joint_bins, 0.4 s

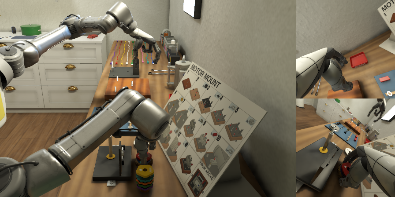R joints 70 37 -46 84 102 -80 -43, 677 -49 21, -1 3 -100, -16 99 3, 48, tips 13 18 134, 26 81 135, 7 83 135, -11 47 60. L joints 76 90 -55 118 73 -83 67, 623 418 205, 2 0 -100, -94 -33 -2, 63, tips 12 -11 134, 26 -90 135, 7 -91 135, -11 -43 71. Torso joints 540. Base. Camera 774 -746 536, -11 91 -40, 99 13 2

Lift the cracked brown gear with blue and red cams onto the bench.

127 128 128 128 127 129 127 83 128 128 128 128 128 128 128 128 128 128 128 128 128 128 128 128 128 128 128 156 128 128 128 128 128 128 128 128 128 128 128 128 128 128 128 128
